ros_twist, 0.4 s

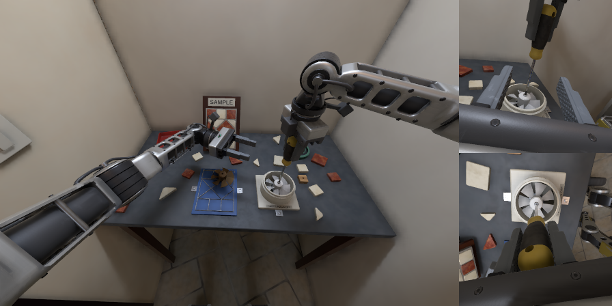R 432 -177 219, 1 -3 -100, -97 -24 -1, 33. L 481 -65 179, -40 -91 0, -91 40 0, 60. Base. Head 0 45. Camera 121 0 524, 71 0 -71, 0 -100 0

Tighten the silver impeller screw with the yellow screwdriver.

right_twist: {linear: {x: -0.001, y: 0.000, z: 0.021}, angular: {x: 0.00, y: 0.01, z: 0.29}}
right_gripper: {position: 0.023}
left_twist: {linear: {x: 0.000, y: 0.000, z: 0.000}, angular: {x: 0.00, y: 0.00, z: 0.00}}
left_gripper: {position: 0.060}
cmd_vel: {linear: {x: 0.000, y: 0.000}, angular: {z: 0.000}}
head: {pan: 0.00, tilt: 0.00}
